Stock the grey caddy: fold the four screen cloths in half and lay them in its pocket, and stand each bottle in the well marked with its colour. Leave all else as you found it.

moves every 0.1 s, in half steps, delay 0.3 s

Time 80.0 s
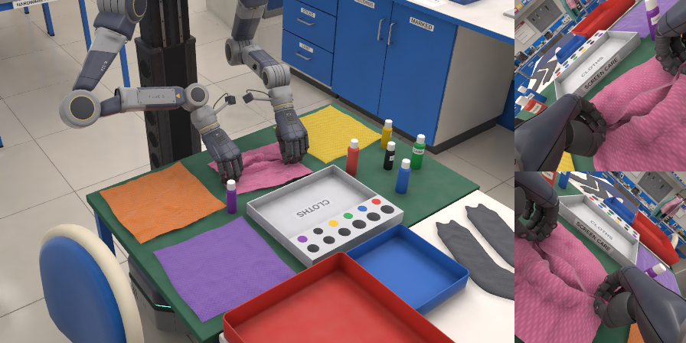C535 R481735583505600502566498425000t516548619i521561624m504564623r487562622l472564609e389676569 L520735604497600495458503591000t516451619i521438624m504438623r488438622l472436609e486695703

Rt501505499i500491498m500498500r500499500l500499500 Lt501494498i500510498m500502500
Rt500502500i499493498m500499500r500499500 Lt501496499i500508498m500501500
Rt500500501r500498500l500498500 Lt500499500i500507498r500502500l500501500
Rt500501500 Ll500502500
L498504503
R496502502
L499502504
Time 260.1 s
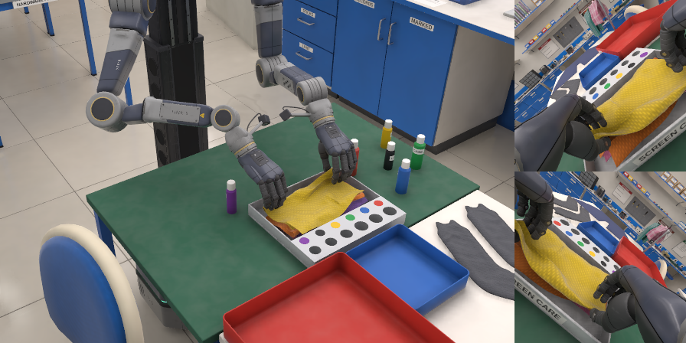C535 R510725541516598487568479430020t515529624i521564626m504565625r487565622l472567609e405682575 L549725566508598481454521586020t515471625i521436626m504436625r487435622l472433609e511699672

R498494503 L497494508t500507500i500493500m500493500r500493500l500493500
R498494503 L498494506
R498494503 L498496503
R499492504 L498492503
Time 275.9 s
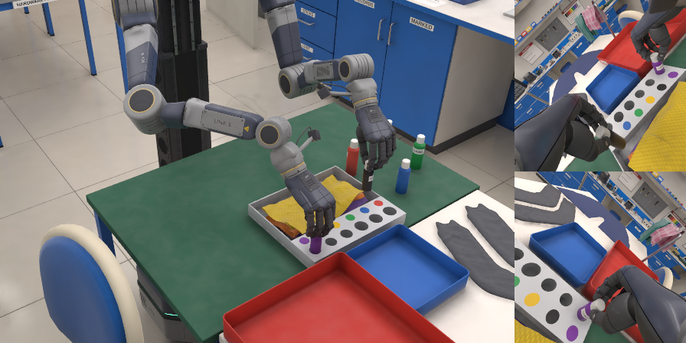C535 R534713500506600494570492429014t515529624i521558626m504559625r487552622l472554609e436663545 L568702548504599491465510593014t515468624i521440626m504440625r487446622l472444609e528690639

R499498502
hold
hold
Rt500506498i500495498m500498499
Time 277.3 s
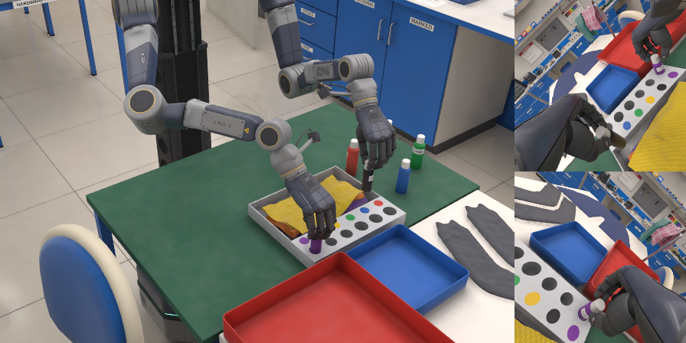C535 R534714500506600494570492429033t515521625i521569626m504569626r487564622l472568610e436663545 L568702548504599491465510593014t515469624i521440625m504441625r487446622l472444609e528690639

hold
Rl500501500
R499492502
R499486502 Lt500489497i500507498m500502499
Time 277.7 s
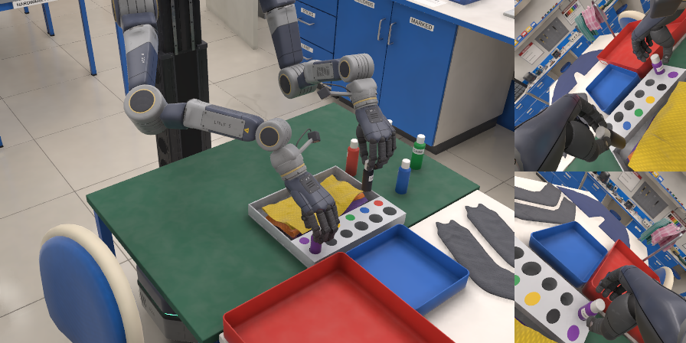C535 R534714500506600494570492429043t515518624i521576626m504575626r487576622l473578609e436663545 L568702548504599491465510593014t515469624i521440625m504441625r487446622l472444609e528690639

R498478503
R498474503e499486492
R499470502e500482490
R499470502
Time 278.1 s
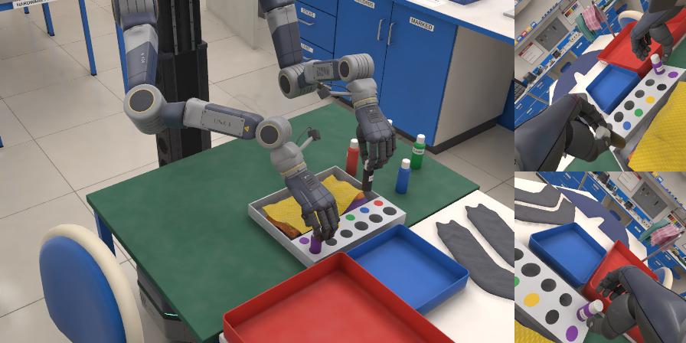C535 R534712500506600494570492429043t515518624i521576626m504575626r487576622l473578609e436662545 L568702548504599491465510593014t515469624i521440625m504440625r487446622l472444609e528690639

R500480503
hold
hold
hold
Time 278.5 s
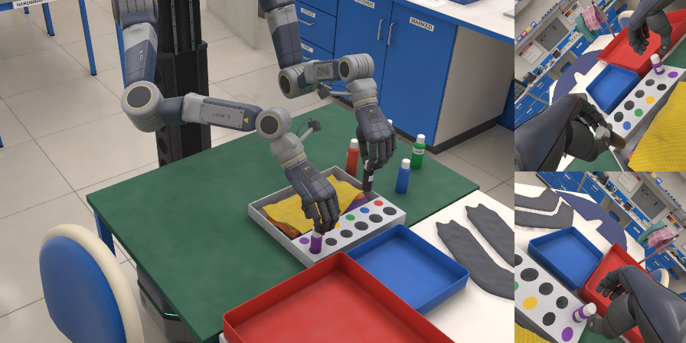C535 R534706500506600494570491429043t515518624i521576626m504575626r487576622l473578609e435659543 L568702548504599491465510593014t515469624i521440626m504440625r487446622l472444609e528690639

R486490500 L499498502499500502500
R472482495 L497498500
R457476491 L494498498500500503500
R444472492 L490498493500500503500
R437476495500498500500 L489498487499500502500
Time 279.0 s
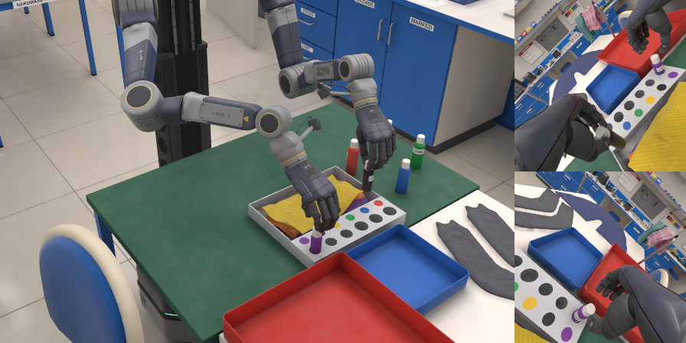C535 R532705500506600494570492429043t515518624i521576626m504575626r487576622l473578609e433659542 L568702548503599490465510593014t515469624i521440626m504440625r487446622l472444609e528690639

R437480499e443504501 L487498483
R435484505500496500500e440504504 L484498478
R431486510e439508510 L481500472
R431488514498496499500e438512515 L479500468
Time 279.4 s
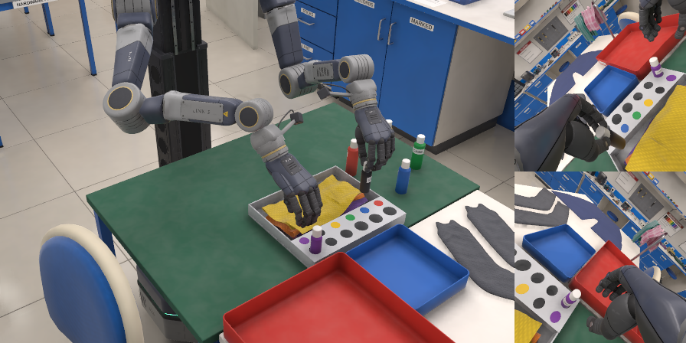C535 R520700498506600494570491429043t515518624i521576626m504575626r487576622l473578609e421661542 L566702546501600490465510593014t515469624i521440626m504440625r487446622l472444609e529689637

R433488518 L477500464t502489497m500503499
R435490522500496500500 L475500463
R440490526500496500500 L476498461
R443494531 L476500461
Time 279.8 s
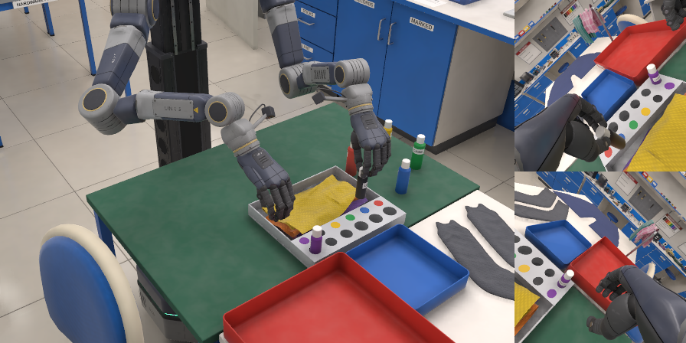C535 R505697500507599493572490431043t515518624i521576626m504575626r487576622l473578609e406663546 L562702539501600490465510593014t515469624i521440626m504440625r487446622l472444609e528687633

R446494535 L475500460
R446494538e453508531 L471500457
R446494540e454508533 L468502455
R447496546e455512539 L469504453
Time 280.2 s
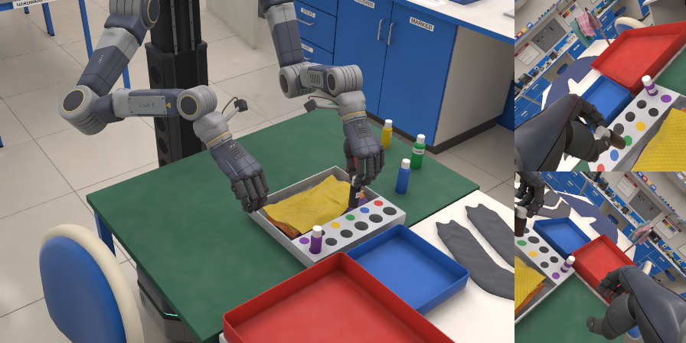C535 R492695506508599493573489433043t515518624i521576626m504575626r487576622l473578609e395667553 L557703529501600490465509593014t515469624i521440626m504440625r487446622l472444609e528684627

R450498550 L469504453
R456496552 L470504456
R462498554 L472506460
R468498551 L477508466
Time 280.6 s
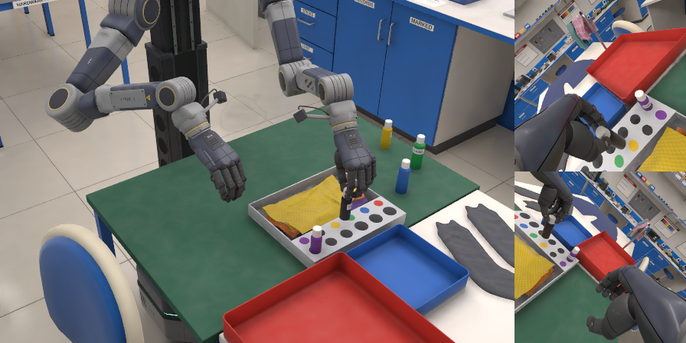C535 R480695515508599493573489433043t515518624i521576626m504575626r487576622l473578609e384670562 L550704519502600491465509593014t515469624i521440626m504440625r487446622l472444609e526678620

R473498545 L480510473
R480500535e480502525 L486508482
R487500525 L491506489
R492498514
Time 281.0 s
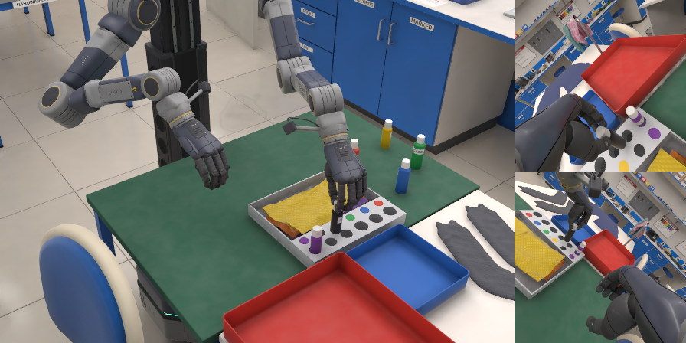C535 R472694525508599493573489433043t515518624i521576626m504575626r487576622l473578609e378674572 L544705510502600491465509593014t515469624i521440626m504440625r487446622l472444609e524673615

hold
L500498503
hold
hold
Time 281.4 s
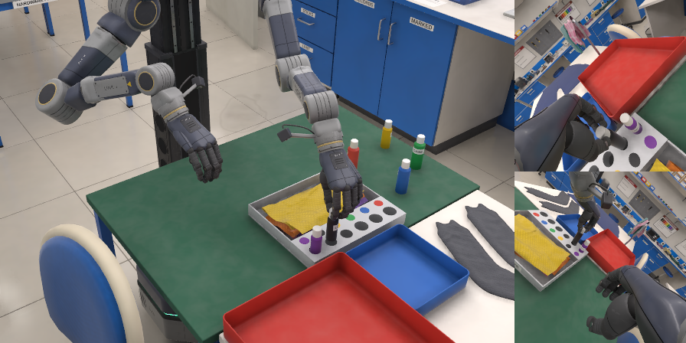C535 R469694529508599493573489433043t515518624i521576626m504575626r487576622l473578609e376674575 L542707507502600490465510593014t515469624i521440626m504440625r487446622l472444609e524672614

hold
L500502503
L500504503
L500504503
L500504503
L500506503
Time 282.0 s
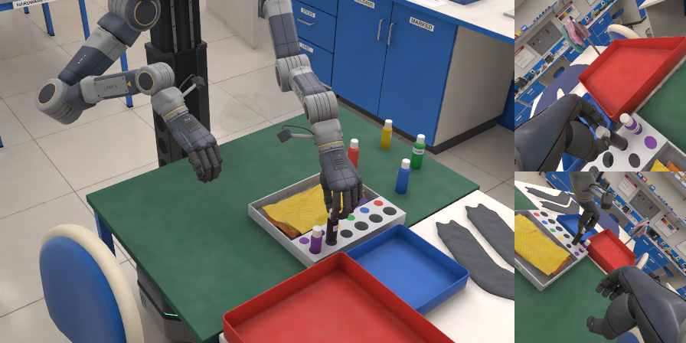C535 R469694529508599493573490433043t515518624i521576626m504575626r487576622l473578609e376674575 L542708507502600490465510593014t515469624i521440626m504440625r487446622l472444609e524672614

L500506503
L499506504
L499506504
L500504503
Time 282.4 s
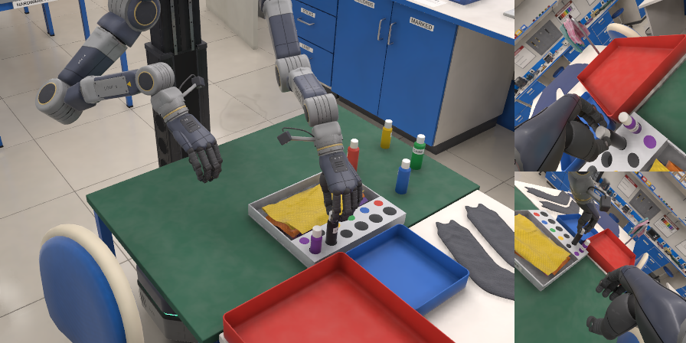C535 R469694529508599493573490433043t515518624i521576626m504575626r487576622l473578609e376674575 L542709507502600490465510593014t515469624i521440626m504440625r487446622l472444609e524672614

L500502503
hold
hold
L500504503
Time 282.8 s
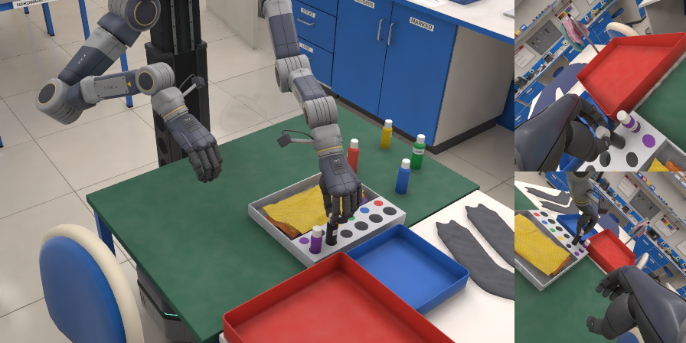C535 R469694529508599493573490433043t515518624i521576626m504575626r487576622l473578609e376674575 L542711507502600490465510593014t515469624i521440626m504440625r487446622l472444609e523673614

L500510503
L500514503
L500514503
L499512504
L499510504
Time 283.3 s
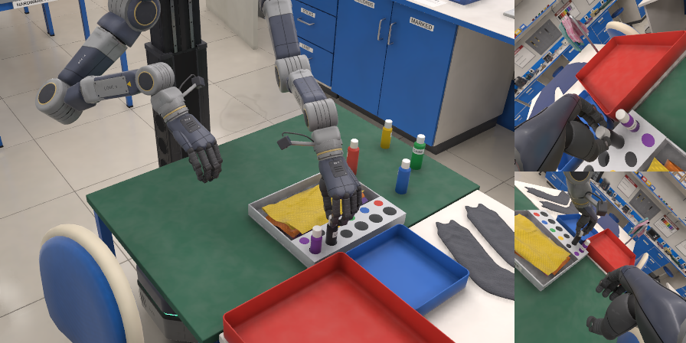C535 R469694529508599493573490433043t515518624i521576626m504575626r487576622l473578609e376674575 L542713507502600490465510593014t515469624i521440626m504440625r487446622l472444609e523673614

L500508503
L500506503
L499504502
hold
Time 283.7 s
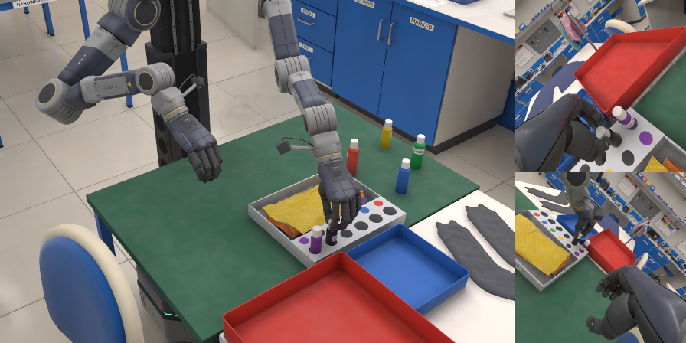C535 R469694529508599493573490433043t515518624i521576626m504575626r487576622l473578609e376674575 L542716507502600490465510593014t515469624i521440626m504440625r487446622l472444609e523673614

L500500503
hold
hold
hold
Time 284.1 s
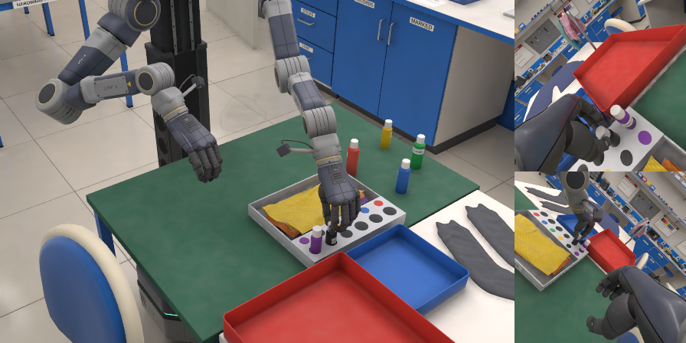C535 R469694529508599493573490433043t515518624i521576626m504575626r487576622l473578609e376674575 L542717507502599490465510593014t515469624i521440626m504440625r487446622l472444609e523673614

L500498503
Lt501495499i500504499m500502500
Lt500499500i500501500m500501500
Lt500501500i500498500m500498500r500498500l500498500
Lt500502500i500497500m500497500r500497500l500497500
Lt500504500i500496500m500495500r500495500l500495500
Lt500508500i500491500m500492500r500489500l499489500
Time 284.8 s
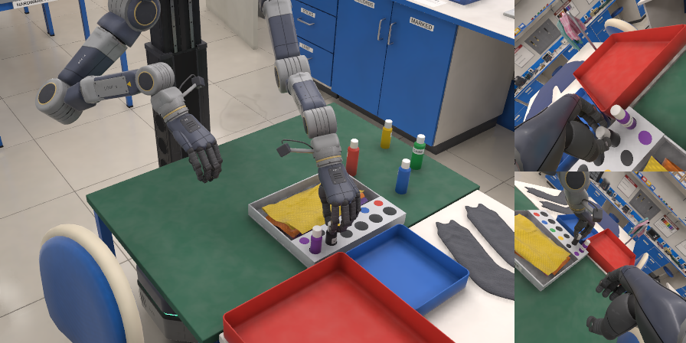C535 R469694529508599493573490433043t515518624i521576626m504575626r487576622l473578609e376674575 L542717507502600490465510593016t515470625i521439626m504440625r487445622l472443609e523673614

Lt500511500i500488500m500488500r500485500l500482500
Lt500508500m500490500
Lr500490500l501491500
hold
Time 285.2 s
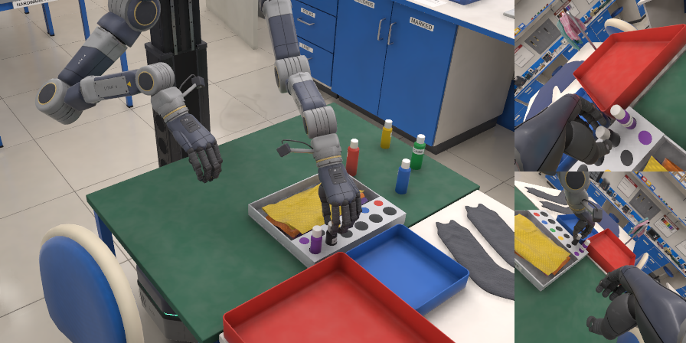C535 R469694529508599493573490433043t515518624i521576626m504575626r487576622l473578609e376674575 L542717507502600490465510593032t515478625i521430626m504431625r487434622l471431610e523673614

hold
hold
L500496503
L500490503
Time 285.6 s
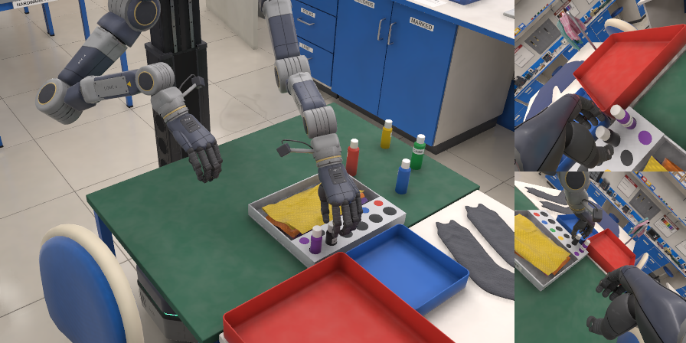C535 R469694529508599493573490433043t515518624i521576626m504575626r487576622l473578609e376674575 L542717507502600490465510593042t515482624i521425626m504425625r487424622l472422610e523673614

L500482503
L499474504
L499470504
L500468503
L500474503
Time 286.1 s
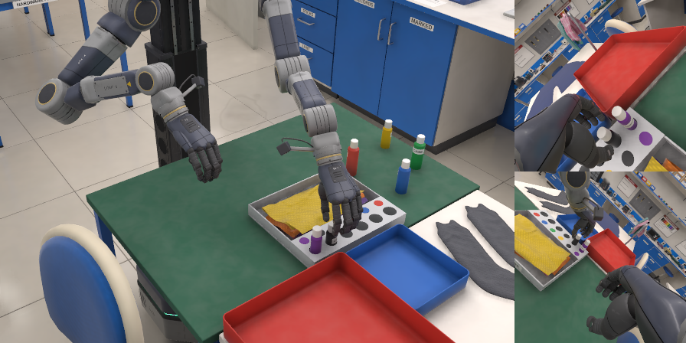C535 R469694529508599493573490433043t515518624i521576626m504575626r487576622l473578609e376674575 L542714507502600490465510593042t515482624i521425626m504425625r487424622l472422610e523673614

L500488503
hold
hold
L507486517t500502500i500498500m500498500r500498499l500498500
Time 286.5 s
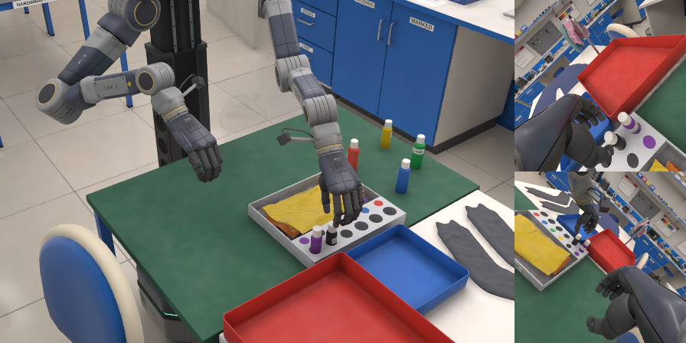C535 R469694529508599493573490433043t515518624i521576626m504575626r487576622l473578609e376674575 L542709507502600490465510593042t515482624i521425626m504425625r487424622l472422610e523672614

L512472531500498500500
L516472536500496500500
L516476536
L522482548500498500500
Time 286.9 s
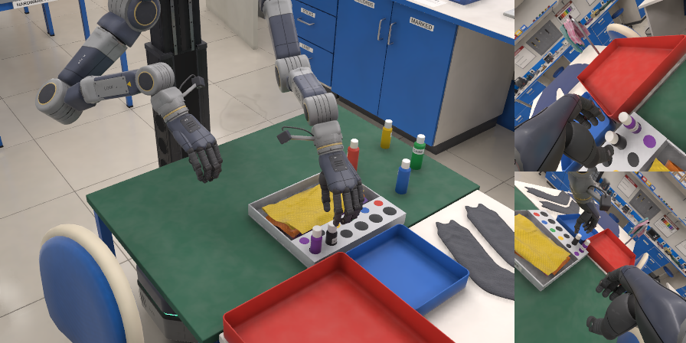C535 R469694529508599493573490433043t515518624i521576626m504575626r487576622l473578609e376674575 L543707509502599490465510593044t515483624i521424626m504424625r487423622l472421610e524674616

L529484563500496500500
L530490571500496500500
L532494572501496498500
L534498573501496498500
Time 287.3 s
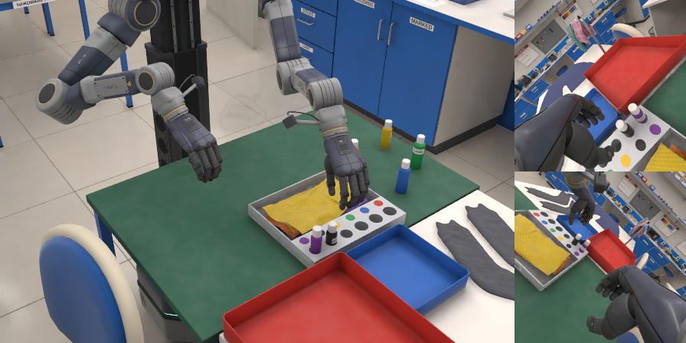C535 R469694529508599493573490433043t515518624i521576626m504575626r487576622l473578609e376674575 L547702518502599490462510592046t515484624i521423626m504423625r487422621l472421610e525680622

L534498573500496500500
L532498575502496501500
L534498576502496501500
L536500577500496500500
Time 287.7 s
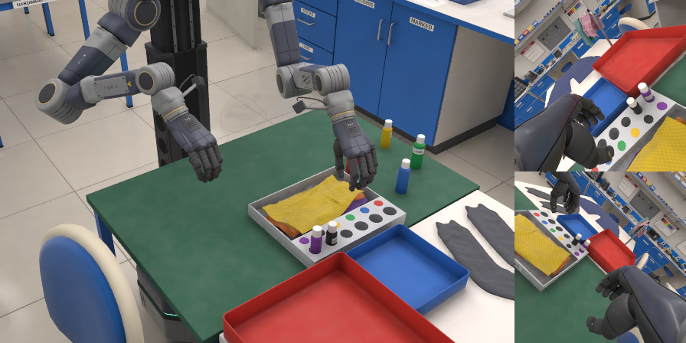C535 R469694529508599493573490433043t515518624i521576626m504575626r487576622l473578609e376674575 L554701534503599490460511591046t515484624i521423626m504423625r487422621l472421610e526688632

L535500579500496500500
L535498579501496498500
L537498578501494498500
L536498577
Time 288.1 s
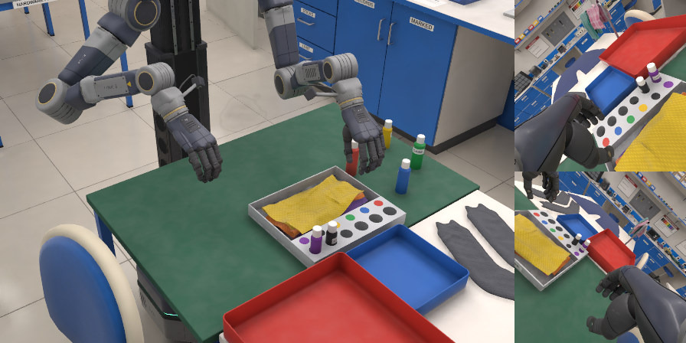C535 R469694529508599493573490433043t515518624i521576626m504575626r487576622l473578609e376674575 L562701550503599490457511590046t515484624i521423626m504423625r487422621l472421610e524693642

L535498579502496501500
L535500579502496501500
L536500577500496500500
L536500577500496500500
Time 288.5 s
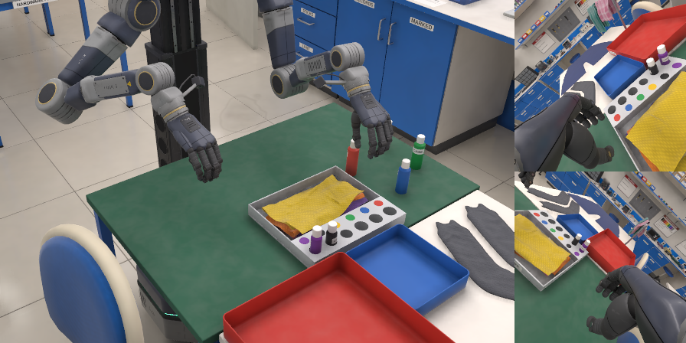C535 R469694529508599493573490433043t515518624i521576626m504575626r487576622l473578609e376674574 L570700567504599490454511588046t515484624i521423626m504423625r487422621l472421610e522696651

L534498576500496500500
L532498575500496500500
L532500575503496500500
L534500573501496498500
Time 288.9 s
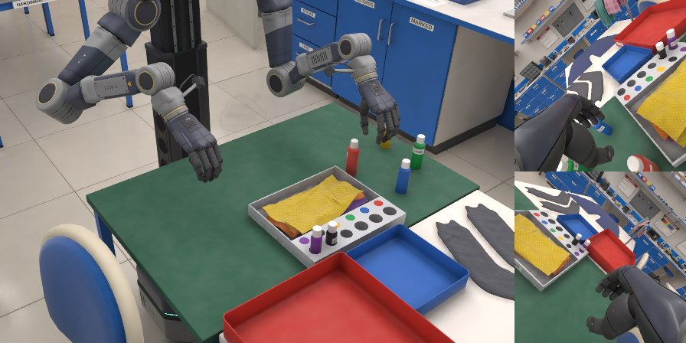C535 R469694529508599493573490433043t515518624i521576626m504575626r487576622l473578609e376674574 L578701584505599490451511586046t515484624i521423626m504423625r487422621l472421610e520698657

L532500572500496500500
L530498571500494500500
L532500569
L531508567500496500500
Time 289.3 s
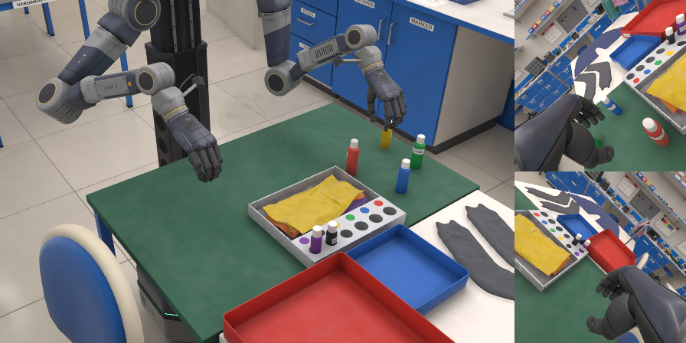C535 R469694529508599493573490433043t515518624i521576626m504575626r487576622l473578609e376674574 L585701600505599491448511585046t515484624i521423626m504423625r487422621l472421610e519699660

L528520564500496500500
L526538563502496501500
L524550556500496500500
L514546535
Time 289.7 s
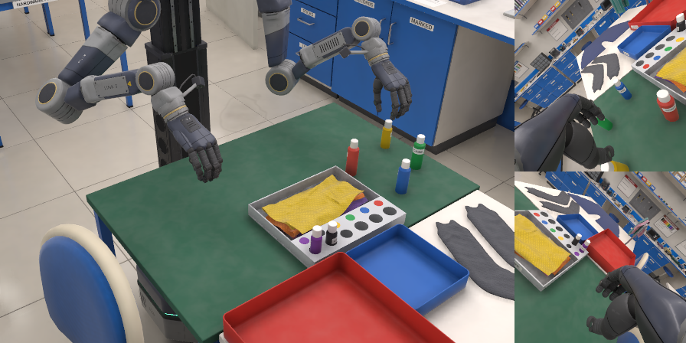C535 R469694529508599493573490433043t515518624i521576626m504575626r487576622l473578609e376674574 L592702615506599491445511583046t515484624i521423626m504423625r487422621l472421610e518699662

L503534512t500498500i500502500r500502500l500502500
L500526500t501494499i500504499m500502499
L498522499t500496500i500504500m500504500r500503500
L499518502t500497500i500502500m500501500r500503500l500503500
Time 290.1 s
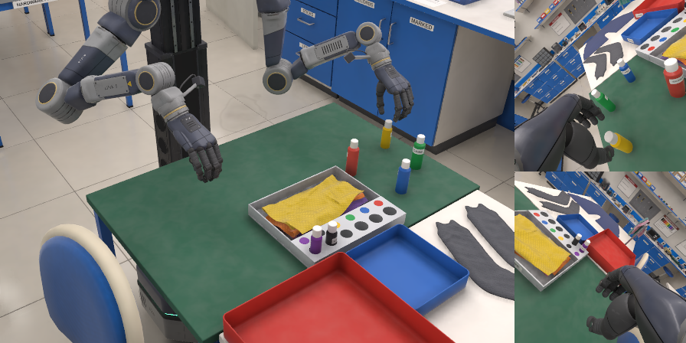C535 R469694530508599493573490433043t515518624i521576626m504575626r487576622l473578609e376674574 L596712625506599491444511582046t515484624i521423626m504423625r487422621l472421610e515700665

L499512502t500494499i500504499m500502500
L499506502t500499500i500501500m501500500
Lt500501500m500502500
hold
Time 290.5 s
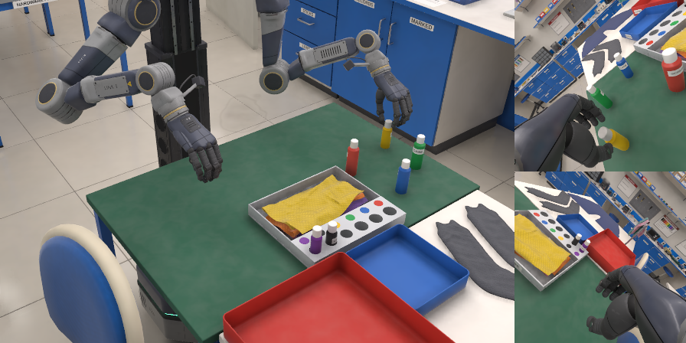C535 R469694529508599493573490433043t515518624i521576626m504575626r487576622l473578609e376674574 L596716624506599491444511582038t515479624i521427626m504425625r487426621l472424610e513700665

Lt500497500i500504500m500504500r500503500l500503500
Li500506500m500505500r500504500l500504500
Lr500504500l500504500
Lt500497500i500505500m500505500r500504500l500505500
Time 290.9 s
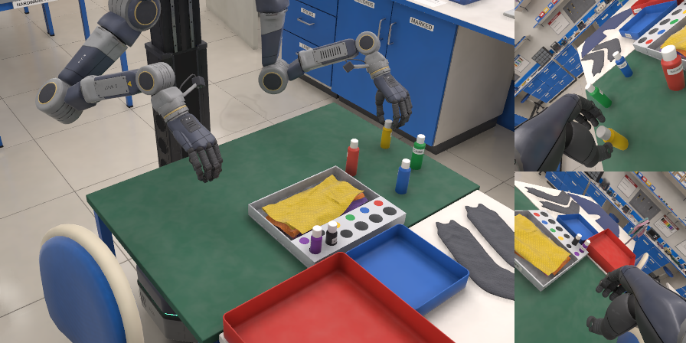C535 R469694529508599493573490433043t515518624i521576626m504575626r487576622l473578609e376674574 L596717624506599491444511582035t515478624i521429626m504428625r487427621l472425610e513700666

Lt500497500i500506500m500505500r500504500l500505500
Lt500497500i500506500m500505500r500504500l500506500
Lt500497500i500506500m500505500r500504500l501506500
Lt500497500i500506500m500505500r500504500l501506500
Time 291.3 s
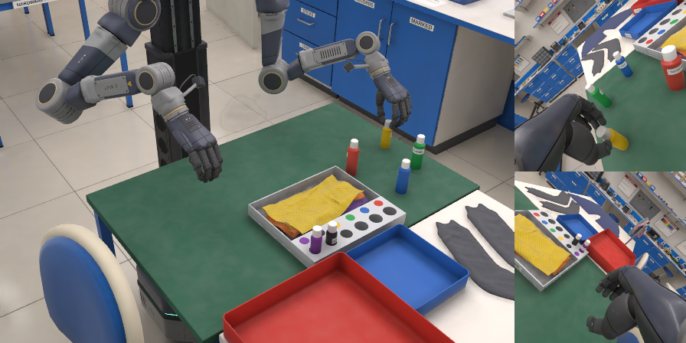C535 R469694530508599493573490433043t515518624i521576626m504575626r487576622l473578609e376674574 L596717624506599491444511582024t515474624i521436626m504434625r487432621l472432610e513700666

Lt500496500m500505500r500504500l500506500
Lt500501500i500501499m500505500r500504500l500506500
Lm500505500r500504500l500506500
Lm500505500r500504500l500506500
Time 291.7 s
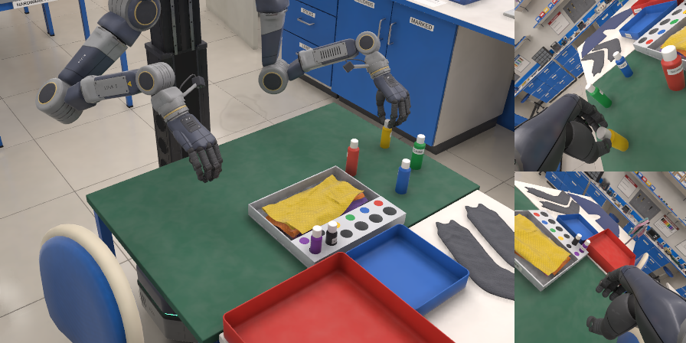C535 R469694529508599493573490433043t515518624i521576626m504575626r487576622l473578609e376674574 L596717624506599491444511582016t515472624i522441626m504440625r487437621l473439610e513700666

Lt500496500i499502500m500499500r500508500l500503500
Lt501490498i499504499m500499499
Lt501487497i499506498m500501498
Lt500491498i500506498
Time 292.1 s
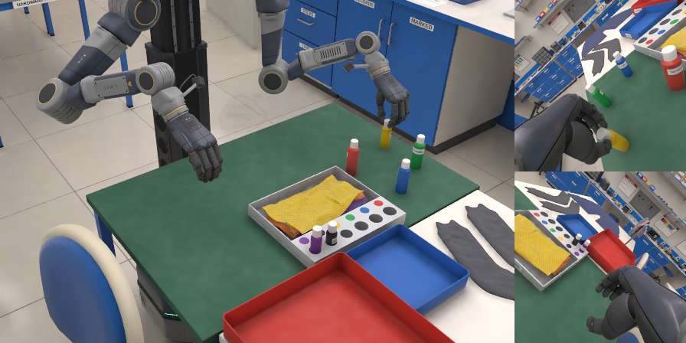C535 R469694529508599493573490433043t515518624i521576626m504575626r487576622l473578609e376674574 L596717624506599491444511582016t515473625i521441625m504444626r487443621l472446610e513700665

Lt500493498
hold
hold
L499482502
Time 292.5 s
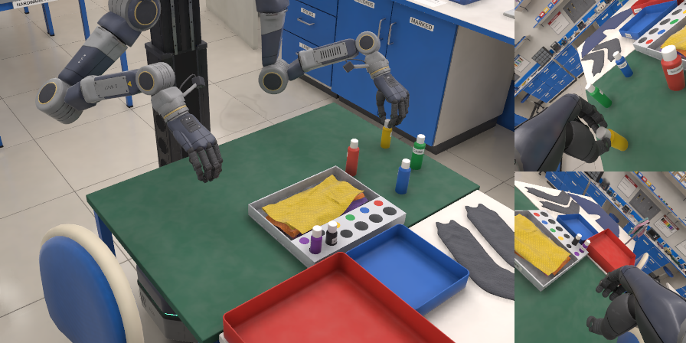C535 R469694529508599493573490433043t515518624i521576626m504575626r487576622l473578609e376674574 L596717624506599491444511582014t515471624i521441626m504442625r487448621l472446610e513700666

L500464500
L497446490502500501500
L494436478
L490446463500502503500
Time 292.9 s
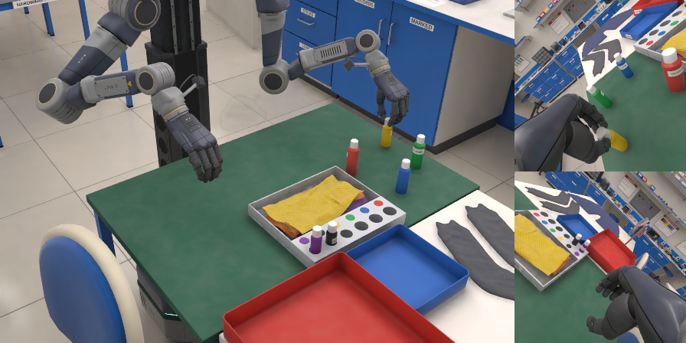C535 R469694530508599493573490433043t515518624i521576626m504575626r487576622l473578609e376674574 L596713624506599491444511582014t515471624i521442625m504442625r487448621l472446610e514700665

L484466450
L480482442500504503500
L478490438500506500500
L476494434500506500500
